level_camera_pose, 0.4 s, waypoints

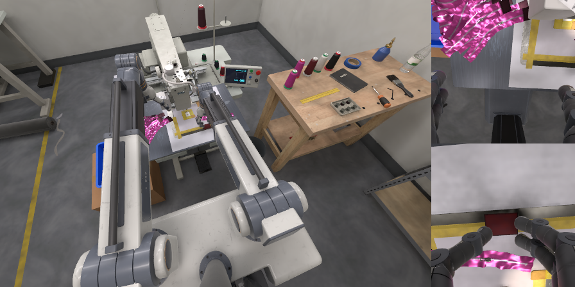R -54 777 591, -2 100 0, -95 -2 -31, 25, tips 0 -21 145, 12 21 146, -12 21 146. L -292 595 514, 0 100 0, 94 0 33, 126, tips 0 75 145, 12 -74 147, -12 -74 147. Camera 1612, 0 86 51, 100 0 0
R487694398498600500405498469025t500500500i500500500m500500500 L427649379500600500594500533126t500500500i500500500m500500500

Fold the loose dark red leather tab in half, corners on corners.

R487697398499600500405499470020t500503500i500499500m500499500
